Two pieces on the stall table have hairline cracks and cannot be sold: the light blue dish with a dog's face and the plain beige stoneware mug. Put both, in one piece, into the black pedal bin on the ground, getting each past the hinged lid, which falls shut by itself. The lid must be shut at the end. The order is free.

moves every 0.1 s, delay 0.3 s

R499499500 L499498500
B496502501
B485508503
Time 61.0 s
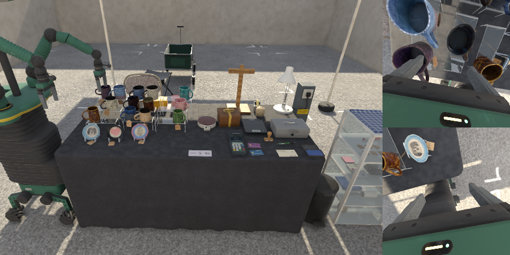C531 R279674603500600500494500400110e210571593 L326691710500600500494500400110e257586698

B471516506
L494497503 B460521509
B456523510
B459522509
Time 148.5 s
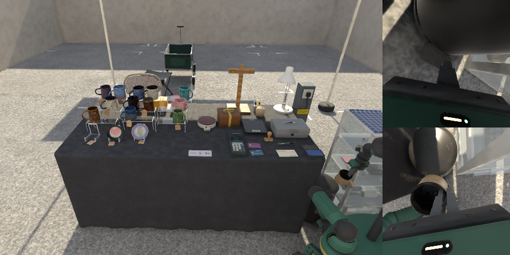C531 R778793572501598521599497511006e803710486 L767923577532580551585452521000e706799535

hold
hold
R499497499
L501498501
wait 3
L501508500
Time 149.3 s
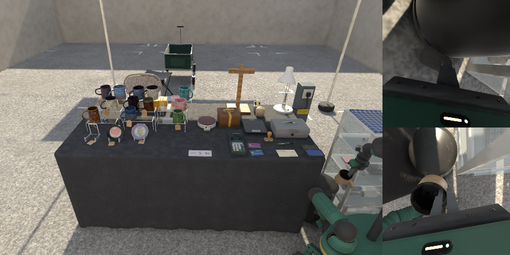C531 R778793572501598521599497511006e803710486 L767923578532579553585452520000e706802535

L502518500
L501519500
L500515500
L500517500
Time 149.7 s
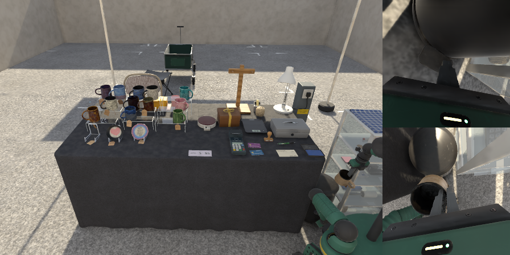C531 R778793572501598521599497511006e803710486 L768926578532579553585452520000e707803535

L500519500
L500517500
R499500502 L500514500
R493513514500502501500 L500509500
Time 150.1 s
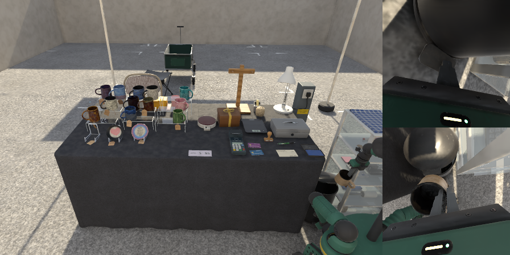C531 R778793572501598521599497511006e803710486 L768931578532578553585452520000e708809533

R487526528500504501500
R485534535500505501500
R484534535501505502500
R484534534500505502500
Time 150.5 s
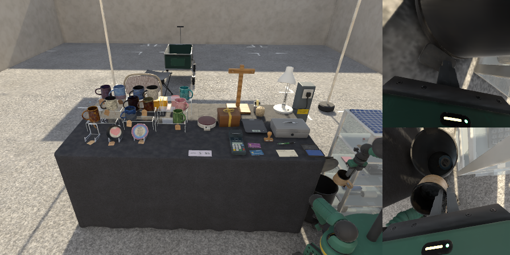C531 R776797576501598521600497509006e802710489 L768935578532579553585452520000e709814532

R485535534500504502500
R487538533500503501500
R489540529500503501500
R492542526499502501500
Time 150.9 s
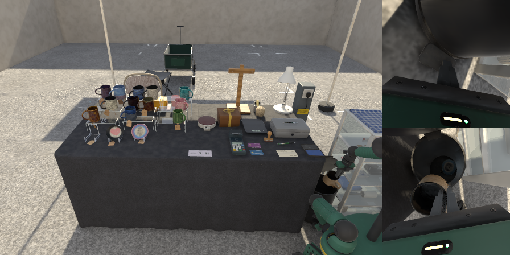C531 R769813591501598520600499501006e795712508 L768935578532579553585452520000e709813532

R495544523499501501500
R497547520499500501500
R497548518498500501500
R498548517498500501500
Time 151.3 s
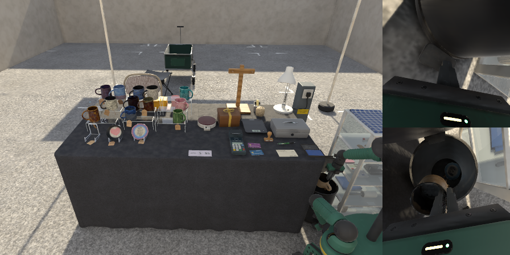C531 R765831603501598518600499498006e788721526 L768935578532579553585452520000e709813532

R498547517498500501500
R498547516498500501500
R498548515498500500500
R498549514498500500500
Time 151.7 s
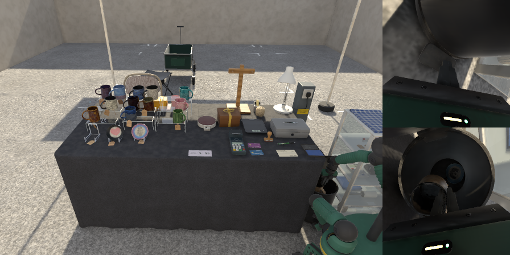C531 R764853611500599515600500497006e783733542 L768935578532579553585452520000e709813532

R498549513498499501500
R497549511497499501500
R497549510497500501500
R496549508498500501500
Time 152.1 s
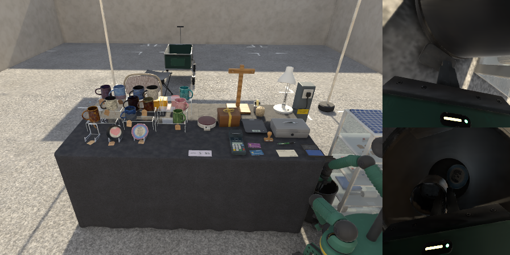C531 R763874617501599511600499497006e780750554 L768935578532579553585452520000e709813532

R496548506498500501500
R494546505498500501500
R494543505498500501500
R492536503
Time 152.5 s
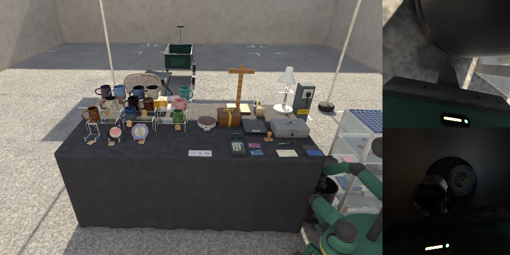C531 R762896621500600506600500497006e779771562 L768935578532579553585452520000e709813532

R492529501
R494521501
R496515501
R497510499
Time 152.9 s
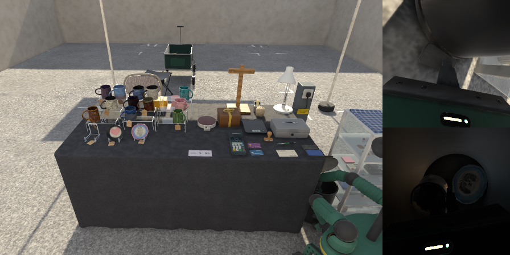C531 R759914623500600503600500497006e778794564 L768935578532579553585452520000e709813532

hold
hold
hold
R497505498499500501506
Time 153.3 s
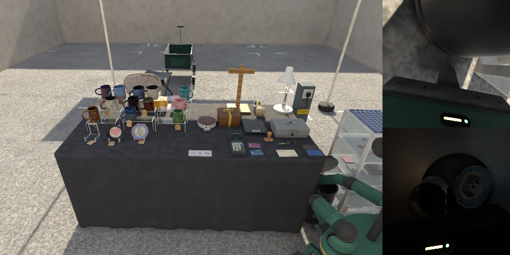C531 R758918623501600504600499497008e778802562 L768935578532579553585452520000e709814532

hold
hold
hold
R500499500500500501507
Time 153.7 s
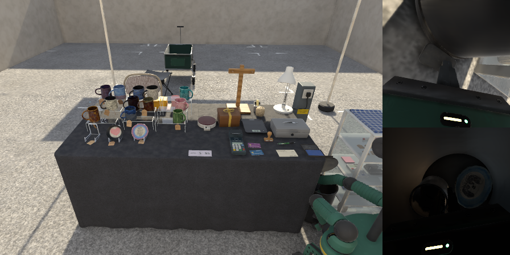C531 R758919623501600504600499498014e777803562 L768935578532579553585452520000e709814532

R500500500
R500500500500500500507
R500500500
hold
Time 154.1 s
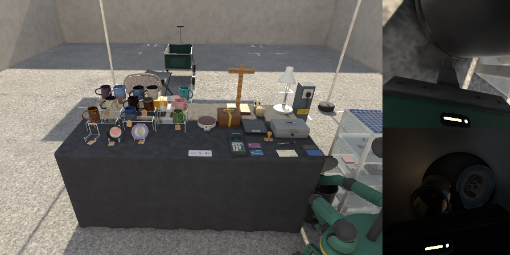C531 R758920623500600503600500498021e778804562 L768935578532579553585452520000e709813532

hold
R500499499
hold
hold
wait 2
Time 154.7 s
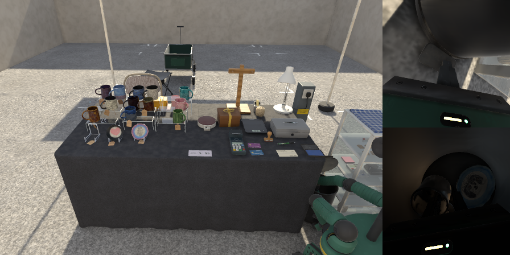C531 R758921623500600503600500498028e778806562 L768935578532579553585452520000e709813532

hold
R500499500
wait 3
R500479500
R501459500
R503449498501500500500
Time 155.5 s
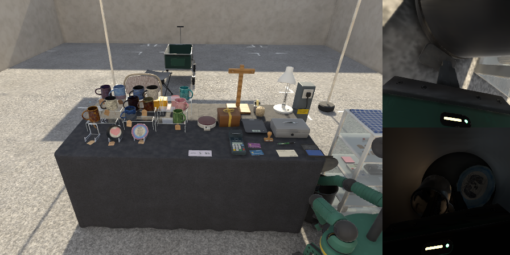C531 R757921623500600503600500498028e778806562 L768935578532579553585452520000e709813532

R505450494501500500500
R507449491502500500500
R509448489503500499500
R509448488503500499500
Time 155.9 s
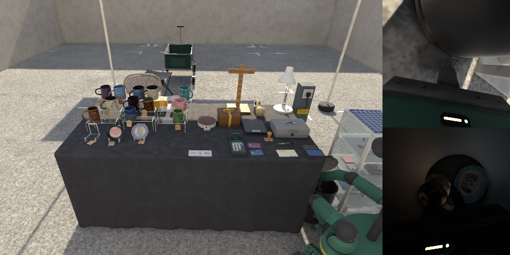C531 R758908623500600504600500498028e777789564 L768935578532579553585452520000e709813532

R509449488502500500500
R509449489502500500500
R509449489502500499500
R509449488502500499500
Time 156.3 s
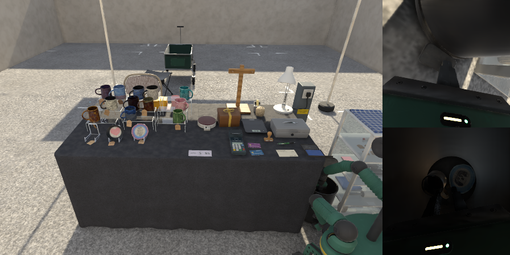C531 R761886619500600509600500498028e779763560 L768935578532579553585452520000e709814532

R508449486503500500500
R506450482503500500500
R505452479502500499503
R505454476502500499500
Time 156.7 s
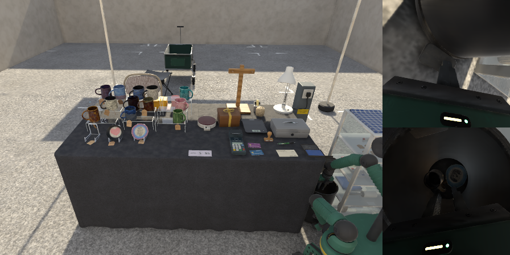C531 R765865614500599513600500498028e782744551 L768935578532579553585452520000e709814532

R505455473502499499506
R506457470501498499500
R508459467500497499508 L500500499
R509461465500497499500 L500490499
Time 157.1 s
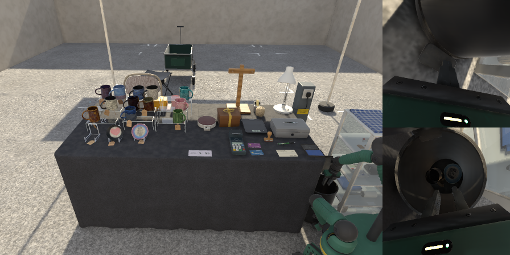C531 R768845606500598518600500498031e785728536 L768935578532579553585452520000e709814532

R509463463500496499508 L500478499499500500510
R509463463500495499500 L500469498499500500506
R509463462500495499508 L500466495498500499515
R509463462499496498500 L500463486495500498500
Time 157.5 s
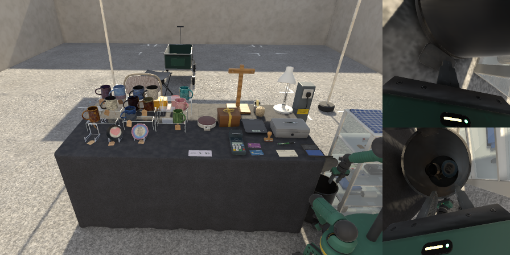C531 R771828592500598520600499502044e791716518 L768934578532579553585452520000e709812532

R508466465499496498500 L500460477492500497523
R505478478 L500459472491499497500
R501491491 L500459471490499497513
L501459470490500497500
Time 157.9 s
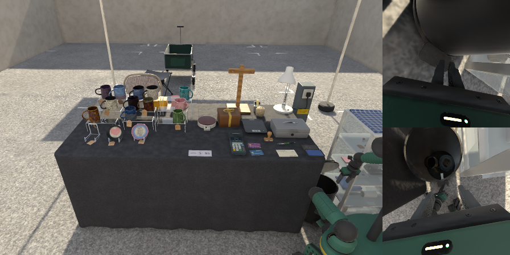C531 R775813577500598521600498508060e799710497 L768920575533580550585452522015e706798536

R500499499 L500461472491500497500
L501475482494500498500
L500491493
hold
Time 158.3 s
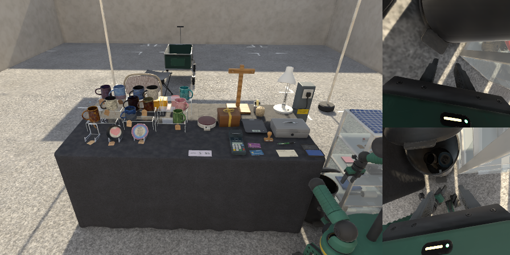C531 R776808571501598521599497510060e802710490 L768903563536585539582452529040e702779535

hold
hold
hold
hold
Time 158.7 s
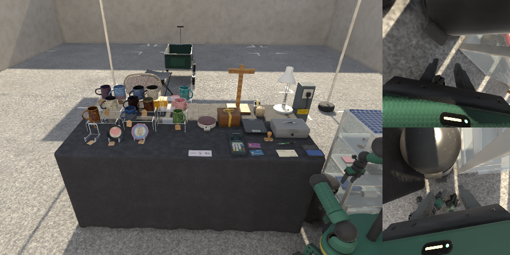C531 R777808571501598521599497510060e802710490 L768897558537586534582452532040e701772534

L500498500
hold
hold
hold
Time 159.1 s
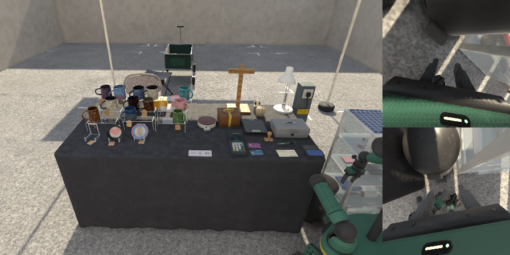C531 R777808571501598521599497510060e802710490 L768897558537586534582452532040e701772534

hold
hold
hold
hold
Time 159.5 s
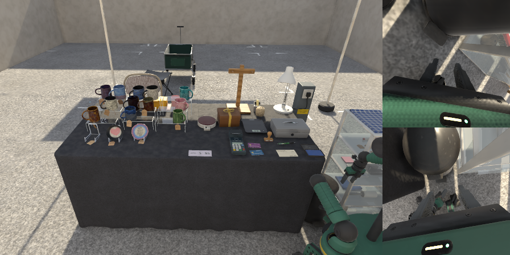C531 R777808571501598521599497510060e802710490 L768897558537586534582452532040e701772534

done
